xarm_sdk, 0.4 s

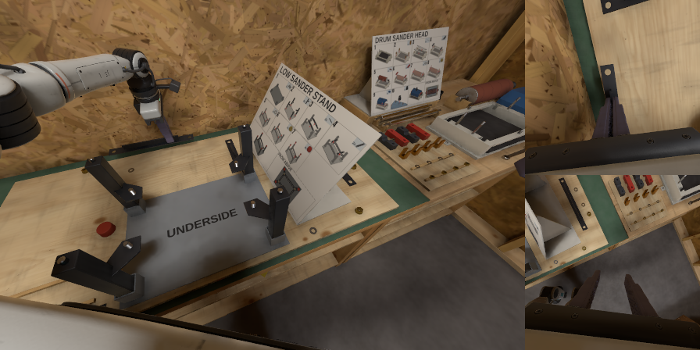R 377 -349 323, 23 -8 -97, -6 -100 7, 54. L 643 429 75, 13 6 -99, -88 -45 -14, 3. Base. Head 9 49. Camera 147 12 506, 65 10 -75, 15 -99 0
right.set_servo_cartesian([377.4, -348.5, 322.9, 176.0, -13.6, -2.6])
right.set_gripper_position(356)
left.set_servo_cartesian([643.4, 429.4, 74.9, -172.1, -0.2, -63.2])
left.set_gripper_position(23)
base.move(0.0, 0.0, 0.0)
head.move(8.9, 48.9)

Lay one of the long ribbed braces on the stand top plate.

right.set_servo_cartesian([377.0, -348.8, 322.8, 176.0, -13.7, -2.6])
left.set_servo_cartesian([630.5, 419.8, 86.1, -172.2, 0.2, -63.2])
left.set_gripper_position(0)
base.move(0.0, 0.1, 0.0)
